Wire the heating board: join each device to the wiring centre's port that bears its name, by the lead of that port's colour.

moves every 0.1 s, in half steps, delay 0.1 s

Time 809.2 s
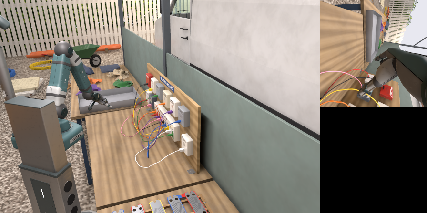C524 R400689691570564532458501591071t515487623i515604624m506543574e364572614

R500500500
hold
hold
hold
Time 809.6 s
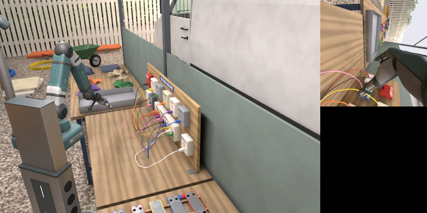C524 R400689691570564532458500591071t515487623i515604624m506543574e364572614

hold
hold
hold
hold
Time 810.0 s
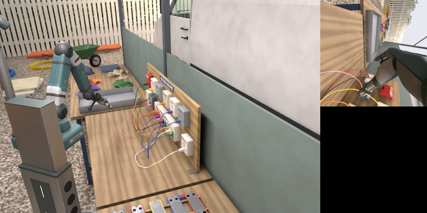C524 R400689691570564532458500591071t515487623i515604624m506543574e364572614

hold
hold
hold
hold
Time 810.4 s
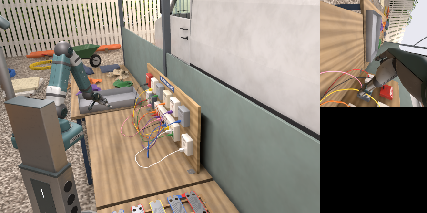C524 R400689691570564532458500591071t515487623i515604624m506543574e364572614

done
